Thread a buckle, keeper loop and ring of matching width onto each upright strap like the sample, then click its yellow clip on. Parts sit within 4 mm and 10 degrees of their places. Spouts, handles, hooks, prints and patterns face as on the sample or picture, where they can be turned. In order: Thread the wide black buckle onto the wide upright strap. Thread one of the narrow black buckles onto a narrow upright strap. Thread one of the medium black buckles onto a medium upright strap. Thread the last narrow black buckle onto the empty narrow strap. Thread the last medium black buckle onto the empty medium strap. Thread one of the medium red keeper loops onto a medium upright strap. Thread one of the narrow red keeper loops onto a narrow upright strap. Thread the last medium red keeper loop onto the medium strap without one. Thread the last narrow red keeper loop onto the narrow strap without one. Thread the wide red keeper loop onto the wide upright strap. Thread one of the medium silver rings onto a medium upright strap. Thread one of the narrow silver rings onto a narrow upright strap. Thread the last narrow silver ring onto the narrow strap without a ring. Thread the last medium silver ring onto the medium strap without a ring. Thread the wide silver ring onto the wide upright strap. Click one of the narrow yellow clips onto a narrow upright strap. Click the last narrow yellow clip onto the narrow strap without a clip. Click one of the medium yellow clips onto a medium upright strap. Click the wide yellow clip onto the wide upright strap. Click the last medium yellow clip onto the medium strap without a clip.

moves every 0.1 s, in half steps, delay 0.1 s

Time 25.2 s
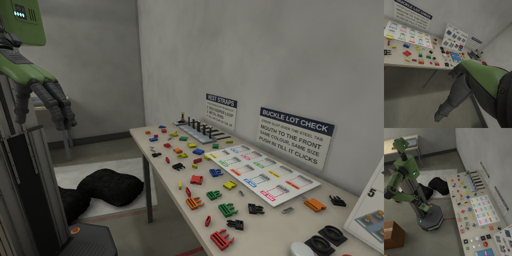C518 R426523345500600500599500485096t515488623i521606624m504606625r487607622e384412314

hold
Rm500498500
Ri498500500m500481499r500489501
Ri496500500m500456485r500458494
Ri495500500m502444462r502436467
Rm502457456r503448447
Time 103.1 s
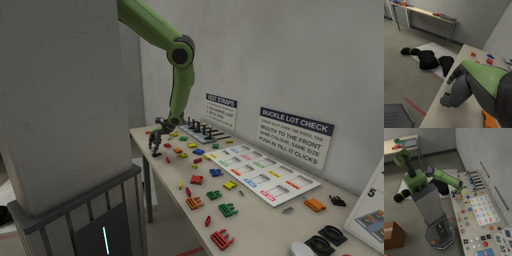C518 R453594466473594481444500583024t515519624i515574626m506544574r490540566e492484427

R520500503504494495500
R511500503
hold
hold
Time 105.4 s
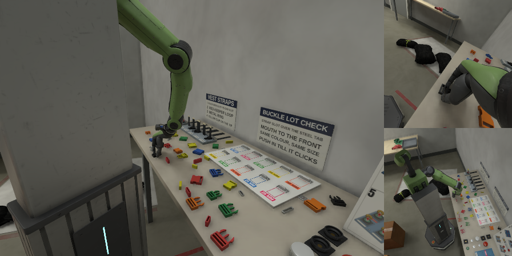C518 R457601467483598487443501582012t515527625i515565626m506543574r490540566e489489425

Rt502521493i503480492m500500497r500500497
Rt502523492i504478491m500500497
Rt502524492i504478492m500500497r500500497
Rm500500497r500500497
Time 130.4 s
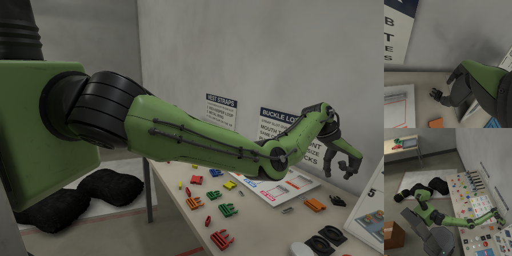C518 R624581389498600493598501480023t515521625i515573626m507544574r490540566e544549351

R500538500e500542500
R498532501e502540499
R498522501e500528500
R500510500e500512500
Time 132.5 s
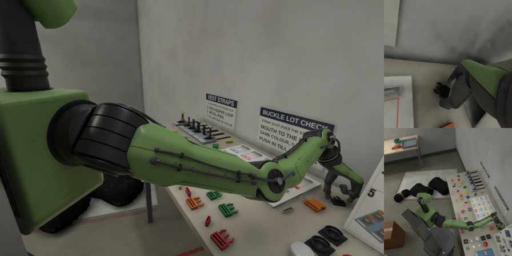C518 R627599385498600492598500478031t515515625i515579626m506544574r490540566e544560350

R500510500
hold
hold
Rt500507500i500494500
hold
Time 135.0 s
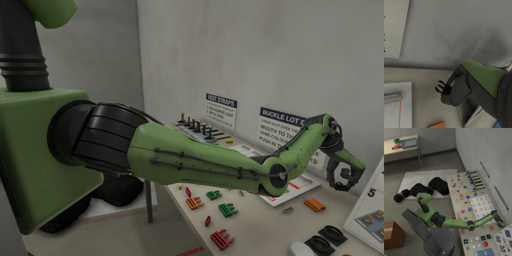C518 R625584388498600493598501483017t515525624i514569625m507544564r490542557e545556352

R454430591496452502500
R449452602494448501500
R444470610491444500500
R442484615490442498500
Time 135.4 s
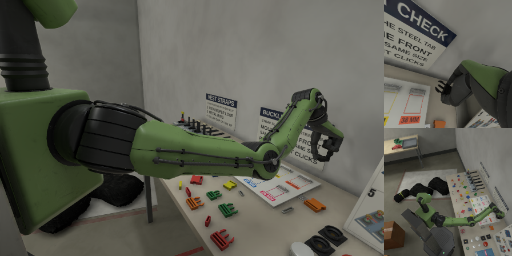C518 R616569406499599489599502516017t515525624i514569625m507545563r490542556e543552362

R443492617491442496500
R442498615490442494500
R439498614491442491500
R436496613492444488500
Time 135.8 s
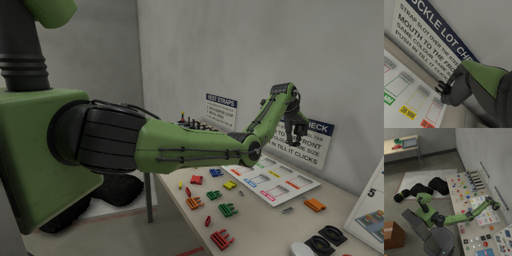C518 R603567430509598483582503558017t515525624i514569625m507545563r490542556e536551375

R434498612493444486500
R430498610495446485500
R428498606495448482500
R426496605497448481500
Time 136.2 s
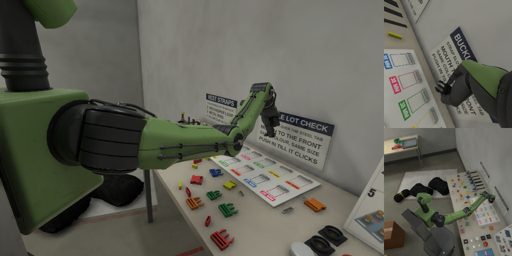C518 R589566455526595485550500586017t515525624i514569625m507545563r490542556e526549387

R422498603497450481500
R416498599496452479500
R414500595498452479500
R410502593500454478500
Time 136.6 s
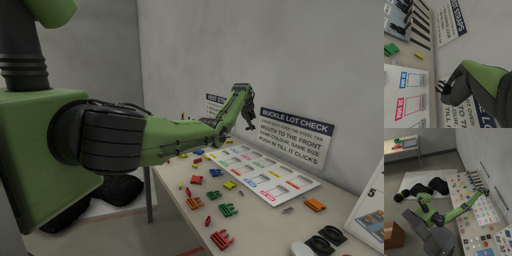C518 R573566477544590495514498599017t515525624i514569625m507545563r490542556e516546397

R406500588502456477500
R408502579502460477500
R416504568503464479500
R431504553503472483500
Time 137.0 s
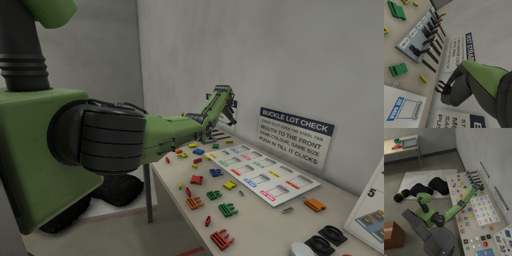C518 R553566497558581513480499598017t515525624i514569625m507545563r490542556e504545404

R449502537502482490500
R468500521502490495500
R485500510501494497500
R496500502
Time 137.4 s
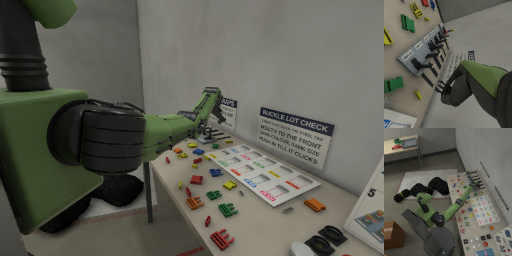C518 R542566506562575523465500594017t515525624i514569625m507545563r490542556e498544406

hold
hold
B496500500
B485500500
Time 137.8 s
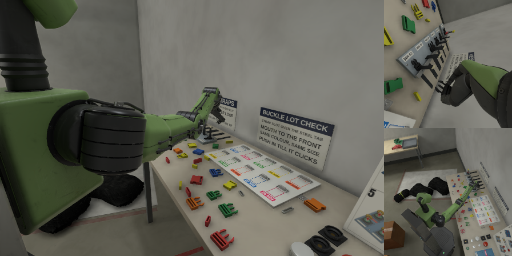C518 R542566506563574524464501593017t515525624i514569625m507545563r490542556e498544407

B470500500
B456500499
B448500499
B445500499
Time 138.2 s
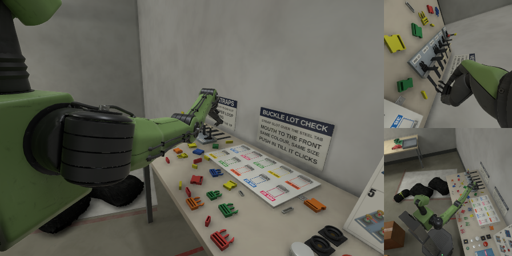C518 R537566496562575523464501593017t515525624i514569625m507545563r490542556e494544396

B448500499
R501504502500500500500 B456500499
B469500500
B485500500
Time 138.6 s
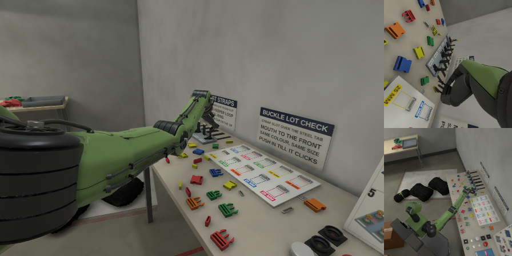C518 R529565474563574524464500593017t515525624i514569625m507545563r490542556e485544375

B502500502
B518500507
B532501514
B543501520
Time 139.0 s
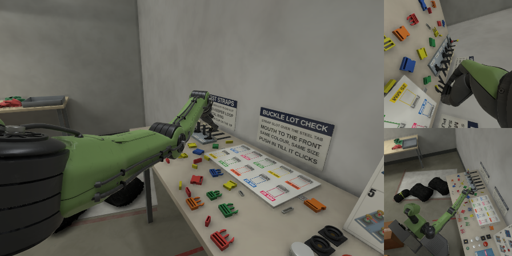C518 R528565473563574524464500593017t515525624i514569625m507545563r490542556e485544374

B552502521
R500502504 B558502522
B559502522
B556502520
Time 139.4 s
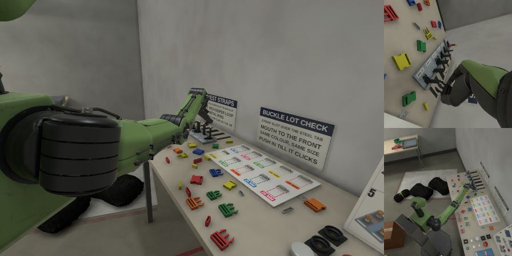C518 R523566502561574528458500591017t515525624i514569625m507545563r490542556e487544400

B549501518
R500494496 B540501514
B528501510
B514501505
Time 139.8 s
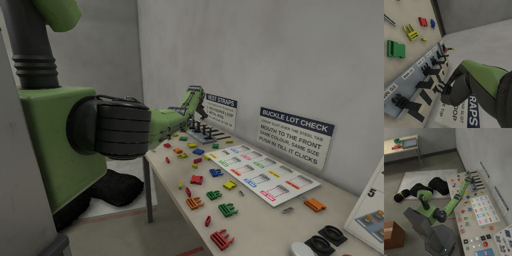C518 R519566529559574531453501588017t515525624i514569625m507545563r490542556e488544425

hold
hold
hold
hold
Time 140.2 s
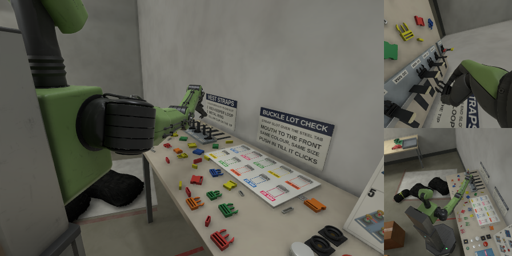C518 R518565533559574532452500588017t515525624i514569625m507545563r490542556e489544429

R495514498 B500500500
R488524490
R477536478499498503500
R471548474500498504500
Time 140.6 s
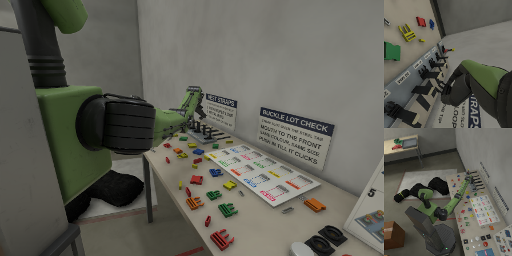C518 R517568532559574532452500588017t515525624i514569625m507545563r490542556e488548428

R478566482
R492576493
R499572498498500501500
R500560500
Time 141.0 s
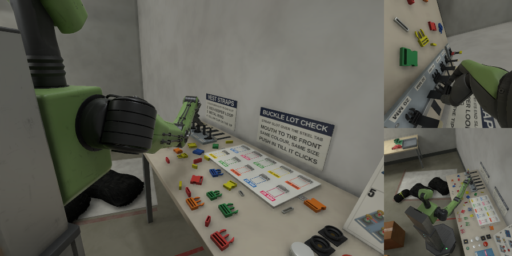C518 R513582528557576533451499587017t515525624i514569625m507545563r490542556e485561424

R500542500
R500530500
R503520501
R505514502502500499500
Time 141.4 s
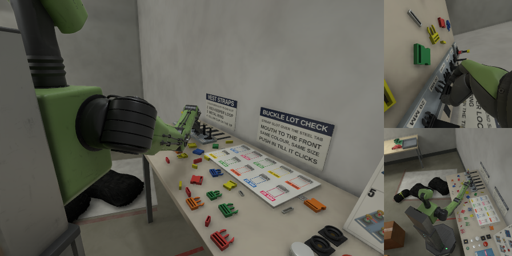C518 R513592528557576532451500587017t515525624i514569625m507545563r490542556e485564422

R506512504
R506514504
R505514504500500500500
R504516503
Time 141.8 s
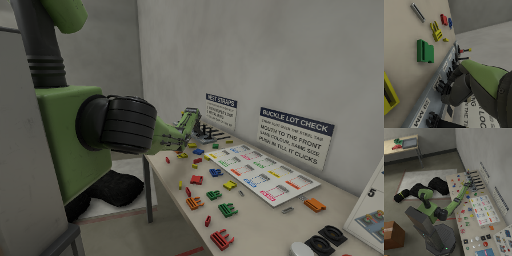C518 R514595529557575532452499587017t515525624i514569625m507545563r490542556e486563422

hold
hold
R500502500
hold
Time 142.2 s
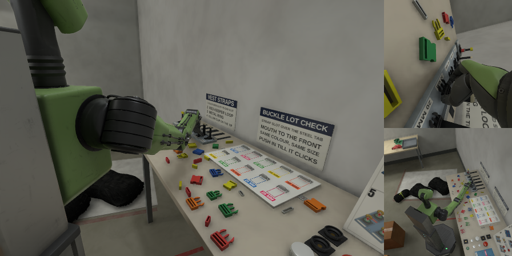C518 R515597529558575532452500588017t515525624i514569625m507545563r490542556e486563423

Rt502517495i503483495m500500499r500501499
Rt500506499i501494499m500500499r500501500
Rt500499500i500501500m500500501r500499500
Rt500498500i500502500m500500501r500499501
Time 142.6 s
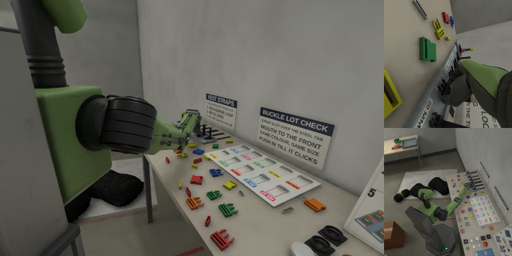C518 R515597529557575532452500588018t514524624i515570625m507545563r490543556e486563423

Rt500497500i500503500
Rt500497500i500503500
hold
Ri500501500
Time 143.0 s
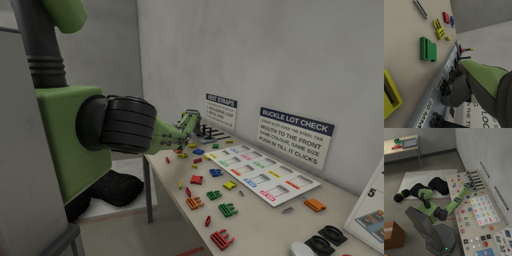C518 R515598529557575532452500588023t514521624i514573625m507545564r490542557e486563423

hold
Rm500499504r500499504
Rt501500500m500499507r500499505
Rm500499507r500498506
Rm499500506r500499505
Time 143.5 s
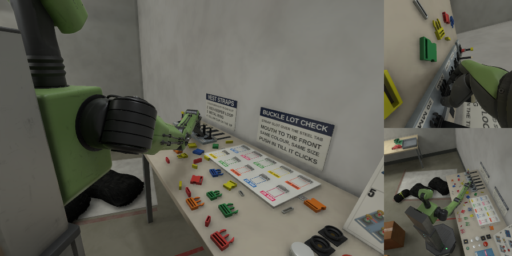C518 R515598529558575532452500588024t514520624i514574625m507544569r490541561e486563423

Rt501504500i501495500m499500505r500499505
Ri501494500r500500503
Rt500504500
Rt500499500i500499500
